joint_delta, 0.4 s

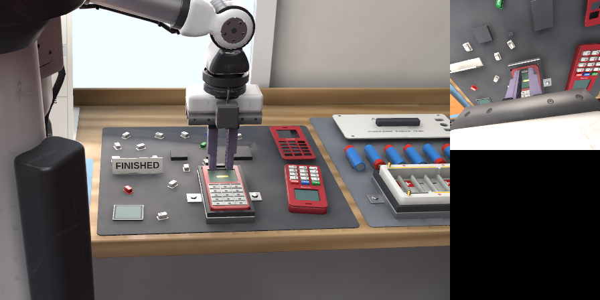R joints -49 105 104 105 79 73 -85, 734 -10 37, 0 0 -100, 54 -84 0, 15. Torso joints 595. Base. Camera -142 -391 554, 82 35 -46, 42 -91 5

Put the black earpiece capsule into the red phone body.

R501499502500502498499515
